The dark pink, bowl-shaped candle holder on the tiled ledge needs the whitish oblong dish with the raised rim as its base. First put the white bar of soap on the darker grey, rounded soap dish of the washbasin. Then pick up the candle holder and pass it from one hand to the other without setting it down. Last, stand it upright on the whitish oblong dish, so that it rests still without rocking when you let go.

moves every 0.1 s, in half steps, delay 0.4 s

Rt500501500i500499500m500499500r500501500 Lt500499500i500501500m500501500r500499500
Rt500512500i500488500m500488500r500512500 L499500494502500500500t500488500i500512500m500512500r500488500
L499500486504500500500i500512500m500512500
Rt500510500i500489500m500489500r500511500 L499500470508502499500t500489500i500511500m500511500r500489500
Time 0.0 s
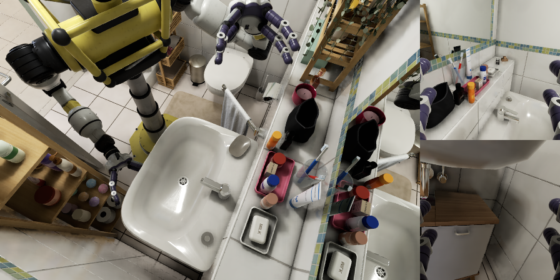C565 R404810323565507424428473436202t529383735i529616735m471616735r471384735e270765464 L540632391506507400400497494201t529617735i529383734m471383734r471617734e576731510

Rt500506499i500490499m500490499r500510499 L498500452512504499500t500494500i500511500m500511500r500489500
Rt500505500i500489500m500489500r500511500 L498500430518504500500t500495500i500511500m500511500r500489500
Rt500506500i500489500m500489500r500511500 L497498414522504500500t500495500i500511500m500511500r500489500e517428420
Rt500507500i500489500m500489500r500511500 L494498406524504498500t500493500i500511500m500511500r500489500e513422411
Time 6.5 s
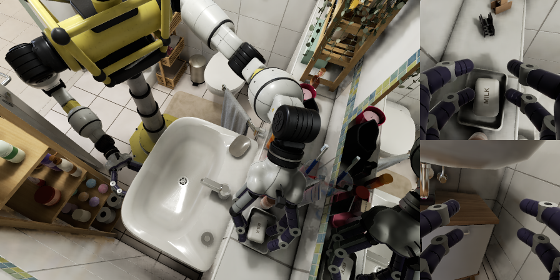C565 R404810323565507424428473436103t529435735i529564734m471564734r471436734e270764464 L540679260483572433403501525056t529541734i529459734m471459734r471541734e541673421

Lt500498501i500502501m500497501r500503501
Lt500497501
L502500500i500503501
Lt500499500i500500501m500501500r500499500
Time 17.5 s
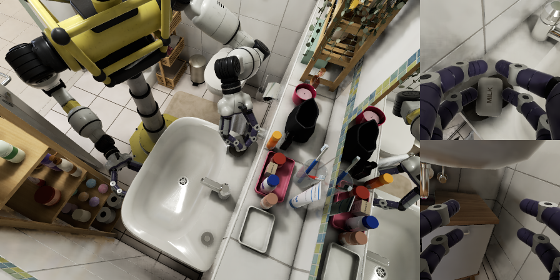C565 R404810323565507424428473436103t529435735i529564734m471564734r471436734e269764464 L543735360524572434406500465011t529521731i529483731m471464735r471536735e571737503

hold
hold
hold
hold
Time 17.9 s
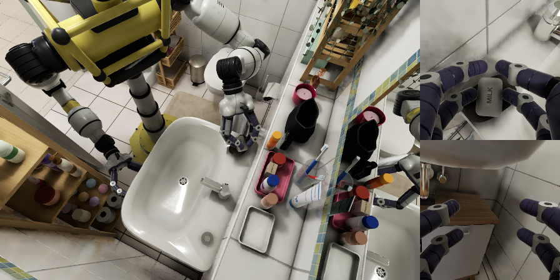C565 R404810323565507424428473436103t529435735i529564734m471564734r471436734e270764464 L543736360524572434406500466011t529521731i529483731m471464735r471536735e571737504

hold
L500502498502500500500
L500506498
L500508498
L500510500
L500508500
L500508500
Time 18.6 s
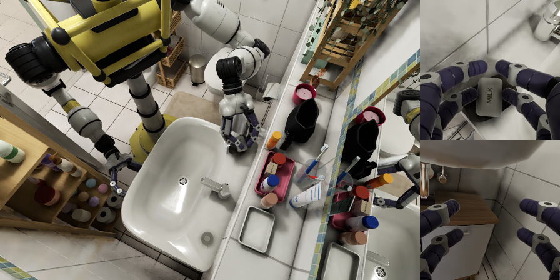C565 R404810323565507424428473436103t529435735i529564734m471564734r471436734e270764464 L544736360524572435406500466011t529521731i529483731m471464735r471536735e571736504

L500498500
hold
L500498500
hold
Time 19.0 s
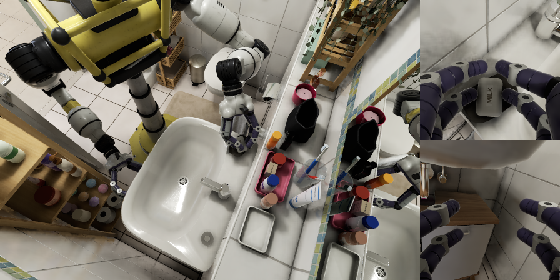C565 R404810323565507424428473436103t529435735i529564734m471564734r471436734e270764464 L544737360524572435406500466011t529521731i529483731m471464735r471536735e571737504

hold
hold
hold
hold
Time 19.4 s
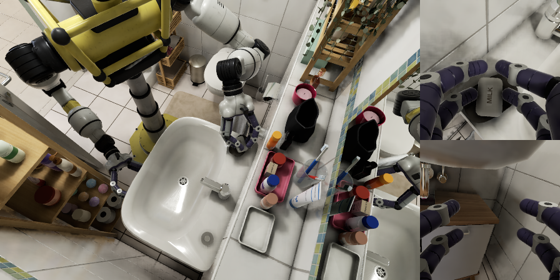C565 R404810323565507424428473436103t529435735i529564734m471564734r471436734e270764464 L544737360524572435406500466011t529521731i529483731m471464735r471536735e571737504

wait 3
L500498500i500499500
Lt500505501i500494501m500511497r500489496
Lt500515502i500483503m500501498r500499498
L500498500t500521503i500475503m500493499r500506499
Lt500518502i500478503m500492500r500508500
Lm500492500r500508500
Lm500496500r500504500
Lm500499500r500501500
L498500500r500499500
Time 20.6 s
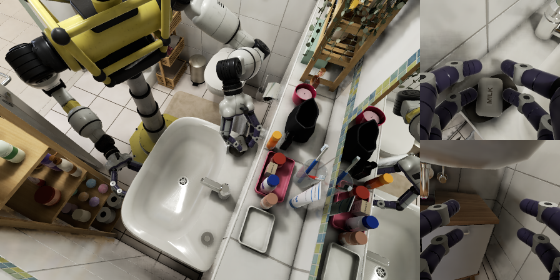C565 R404810323565507424428473436103t529435735i529564734m471564734r471436734e270764464 L544737360524572435406500466039t529534733i529469733m471463734r471538734e571737504

R500494500 L496496502
R498488500 L495490506t500505500i500495500m500495500r500505500
R496482500502502498500 L493478511t500515500i500485500m500485500r500515500
R492478503502502496500 L489468515500498502500
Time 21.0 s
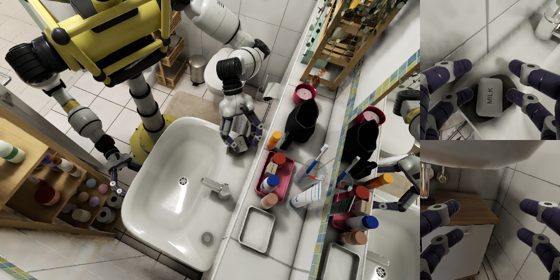C565 R404810323565507424428473436103t529435735i529564734m471564734r471436734e270764464 L544737360524572435406500466062t529544734i529456735m471456734r471545734e571737504

R490472503501504494500 L488458521498492504500m500490500
R488464503503504492500 L490450525497488506500
R488456505503506490500 L494446527495480510500e517468483
R486448505503506488500 L498444526493474515500e531442489
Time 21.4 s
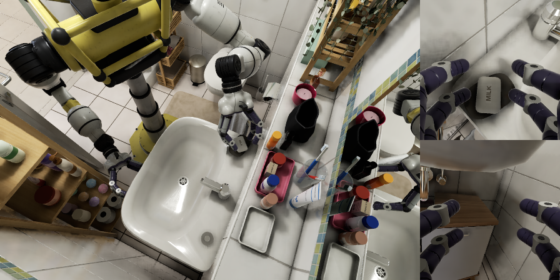C565 R403807323564507424427474436103t529435735i529564734m471564734r471436734e270763466 L542733362524572435406500465085t529556734i529445735m471445734r471555735e572735503

R484444505503506488500 L502444526491470517500e540424497
R484436503503506488500 L508444527489468517500e542418502
R484436503503506486500 L510446527490468519500e539418505
R486438503503506486500 L514446527488468519500e535420507
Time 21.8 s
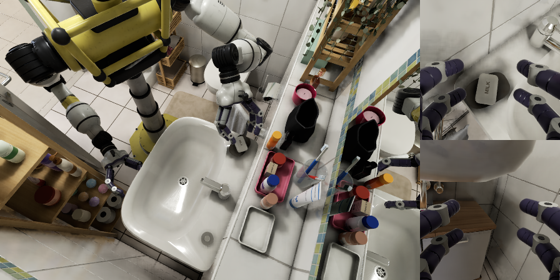C565 R401800324562505422424480438103t529435735i529564734m471564734r471436734e270761469 L541723366527571435411493456091t529559734i529442735m471442734r471559734e573732501

R486438501501506486500 L516444525488470519500e533414513
R488438501501506486500 L518444525487470517500e533410513
R492436501501506486500 L522446524487470517500e530408518
R494438499501504486500 L522448524490470519500e525412516
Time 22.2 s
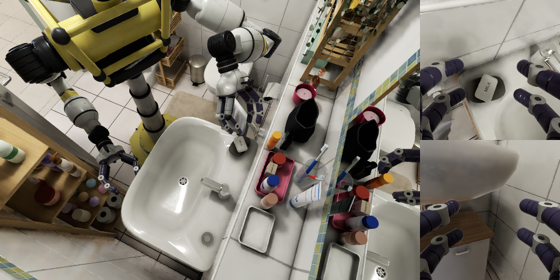C565 R397787324560502420420489440103t529435735i529564734m471564734r471436734e271757477 L542712372533569435425478438091t529559734i529442735m471442734r471559734e581717501

R496436498499502486500 L524446524490470519500e522410518
R500438498499502486500 L526446522488468519500e520414518
R504438496499502484500 L528448522487468517500e511426513
R508440495499500486500 L530452522490468519500e509428513
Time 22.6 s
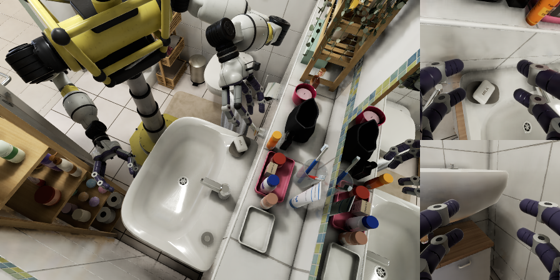C565 R395774324556499417417498444103t529435735i529564734m471564734r471436734e273753483 L546701377540566437444462426091t529559734i529442735m471442734r471559734e587700504

R509438491497498486500 L532450519490468519500e507414515
R511442491497498486500 L530452518491468517500e507410517
R517444489497496486500 L534452517491468517500e503410516
R525444486497496488500 L533452515492468519500e499410516
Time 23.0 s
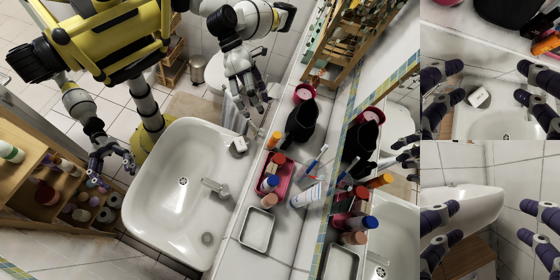C565 R395760324555493417417507445103t529435735i529564734m471564734r471436734e276752486 L552690383545566440469449420091t529559734i529442735m471442734r471559734e591683508

R529450484495494488500 L535458515494466519500e498412518
R531454483493494489500 L535460515494468519500e493416517
R536458479493492491500 L535460513496468518500e491416517
R540460479495492492500 L535462511496468518500e489422515
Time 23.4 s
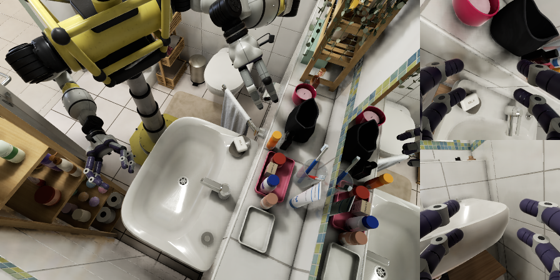C565 R398748322556487418419513443103t529435735i529564734m471564734r471436734e278755484 L559680386551568446495440420091t529559734i529442735m471442734r471559734e593666511

R544462478496492494500 L539466511496466518500e490440505
R544464476496492496500 L537470509496468518500e490456499
R546468474496490496500 L539474507496468518500e490456501
R548472474496490496500 L539474505496468518500e488450505
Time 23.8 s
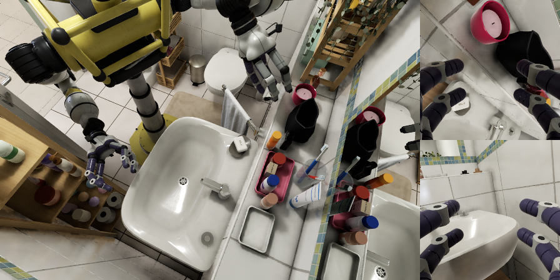C565 R405738318558480421423517439103t529435735i529564734m471564734r471436734e282763477 L566672390553572456523438425091t529559734i529442735m471442734r471559734e592649515

R546476476496490498500 L539476505498468518500e488450505
R546478476496492500500 L541480505498468518500e486452503
R542482478496492502500 L542484502498468520500e486456503
R537484481498494502500 L542484500498470520500e490470499
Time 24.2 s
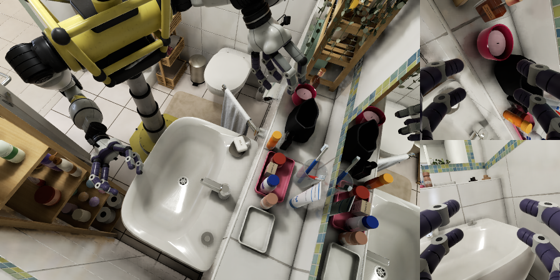C565 R415731313562476425427518434103t529435735i529564734m471564734r471436734e290772468 L574667392552579466548441436091t529559734i529442735m471442734r471559734e590638516

R527488486498496500500 L536486499497472516500e492474497
R523490488500496500500 L532490499497476514500e490470501
R515496493 L522496500499484508500e492478503
R510496495500498502500 L514494501498492504500
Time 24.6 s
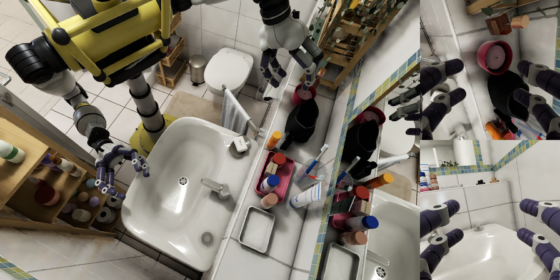C565 R424726309566474429431515430103t529435735i529564734m471564734r471436734e297780458 L583663393546586477571449451091t529559734i529441735m471442734r471559734e587628516

L506500501498496500500
hold
hold
hold
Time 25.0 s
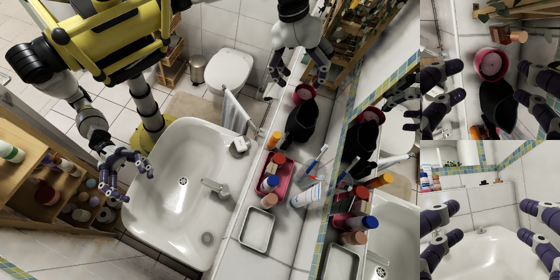C565 R429725306567474431432515428103t529435735i529564734m471564734r471436734e303783453 L588661393540590483582457463091t529559734i529441735m471442734r471559734e585622516

hold
hold
hold
R500504500
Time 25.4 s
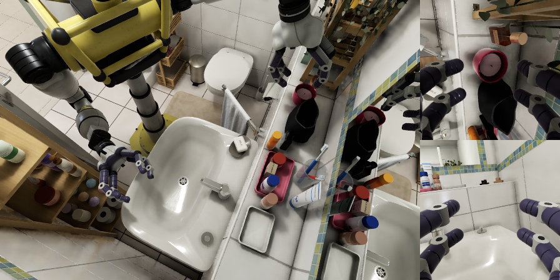C565 R429724306568474431432515428103t529435735i529564734m471564734r471436734e304784453 L589661393540590483582456464091t529559734i529441735m471442734r471559734e585622516

hold
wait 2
L508512495
L513530493
L525556488
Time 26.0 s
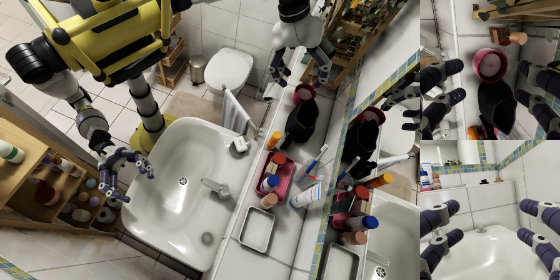C565 R429725306568474431432515428103t529435735i529564734m471564734r471436734e303784453 L589661393540590483582456464091t529559734i529441735m471442734r471559734e585622516

L533572485
L533572485
L527562488
L517540493e507516507
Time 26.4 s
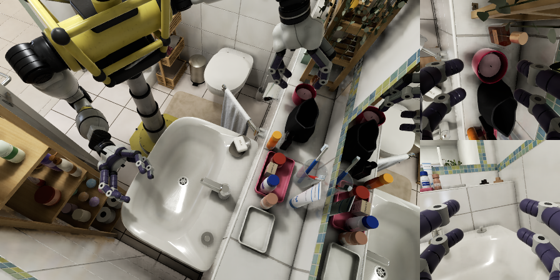C565 R429725306568474431432515428103t529435735i529564734m471564734r471436734e303784453 L590664392540590483582456464091t529559734i529441735m471442734r471559734e585624516

L510524495e503506508
L504510498
hold
hold
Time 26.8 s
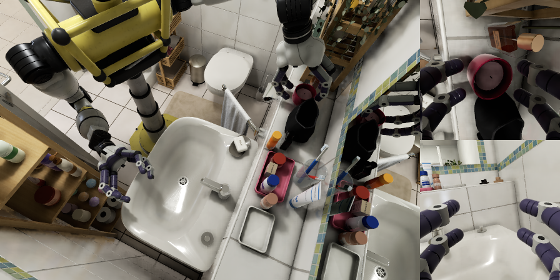C565 R429725306568474431432515428103t529435735i529564734m471564734r471436734e303784453 L596678390540590483583457464091t529559734i529441735m471442734r471559734e588631515

Lt500494500i500506500m500506500r500494500
L500500500t500488500i500512500m500512500r500488500
Lt500488500i500512500m500512500r500488500
Lt500488500i500512500m500512500r500488500
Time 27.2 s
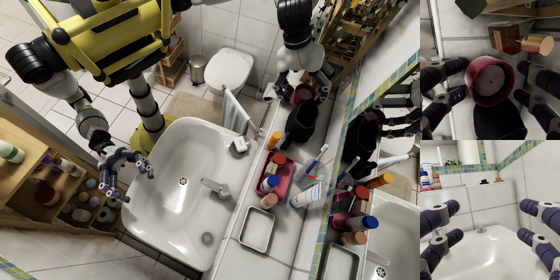C565 R429725306568474431432515428103t529435735i529564734m471564734r471436734e303784452 L598681389540590483582456464091t529559734i529441735m471442734r471559734e588631516

Lt500499499i500503499m500502499r500498499
Lt500495498i500509497m500508498r500492498
Lt500490497i500517496m500516496r500485496
L500500500t500487497i500519496m500518496r500482496
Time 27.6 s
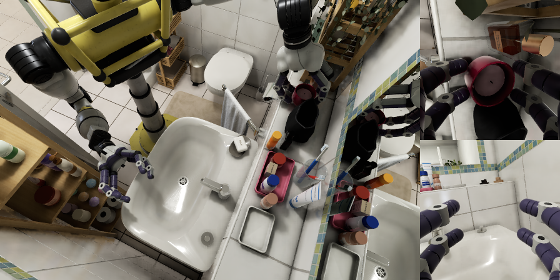C565 R429725306568474431432515428103t529435735i529564734m471564734r471436734e303784452 L598681389540590483582456464072t529549735i529451735m471452735r471548735e588632516

Li500517496
hold
hold
L500500500
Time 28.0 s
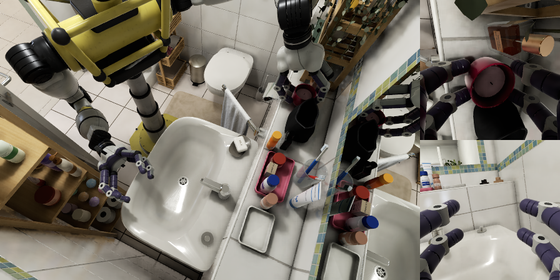C565 R429725306568474431432515428103t529435735i529564734m471564734r471436734e303784452 L598681389540590483582456464065t530546734i529455734m471455734r471545734e588632516

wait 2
L500496500
L498488500
L492476501
L482466504500502500500
L466460507500504500500
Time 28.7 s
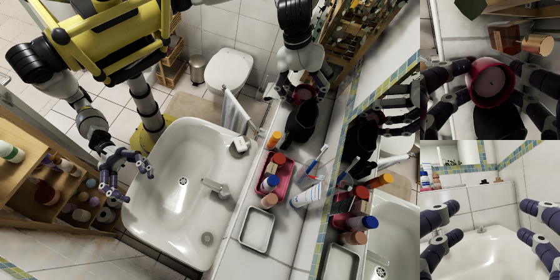C565 R429725306568474431432515428103t529435735i529564734m471564734r471436734e303784452 L598681389540590483582456464064t530545733i529455734m471456734r471544733e588632516

L453462512500508500500
L447466517500518500500
L446468521500528500500
L447470518500536502500
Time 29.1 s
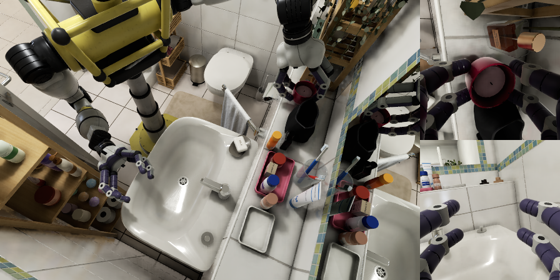C565 R429725306568474431432515428103t529435735i529564734m471564734r471436734e303784452 L594675390540590482582456463064t530545733i529455734m471456734r471544733e587629516

L447472513500540502500
L448472502502540502500e500496524
L451472496502538502500e499496516
L451470488500540502500e499496508
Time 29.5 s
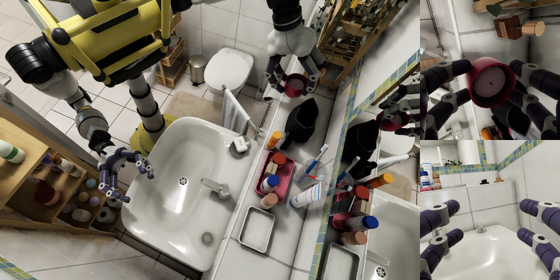C565 R429725306568474431432515428103t529435735i529564734m471564734r471436734e303784452 L584669393538589476575455452064t530545733i529455734m471456734r471544733e587628519

R502500500 L452472484500538504500
R508498495498498502500 L452474478500538502500
R517496489499498506500 L451474470500540502500
R532488479499496510500 L453476464500540502500
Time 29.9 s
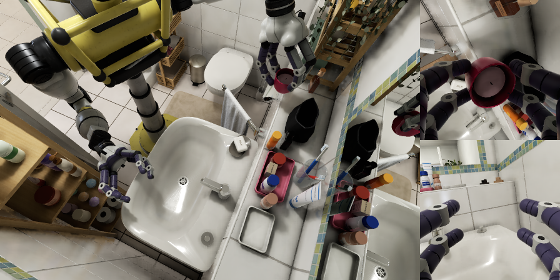C565 R429725306568474431432515428103t529435735i529564734m471564734r471436734e303784452 L572663392528590466556455430064t530545733i529455734m471456734r471544733e587627525

R548480472499492516500 L459478461500538502500
R565470466502488522500 L460480457498538502500
R577460463502486526500e623536409 L458480451498540500500e497500468
R582452469504486526500e602532377 L462482453498536500500e497498464
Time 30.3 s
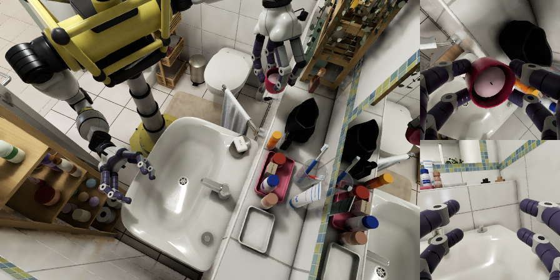C565 R433724304570476433433511427103t529435735i529564734m471564734r471436734e308786449 L561658386517590460534457417064t530545733i529455734m471456734r471544733e587627521

R578450475504484524500e584524358 L466486453498534502500e497502462
R573446484506484522500e586514356 L468486451496534502500
R571442490506482522500e590502354 L472490450496532500500
R568440496506480520500 L474492452498532500500
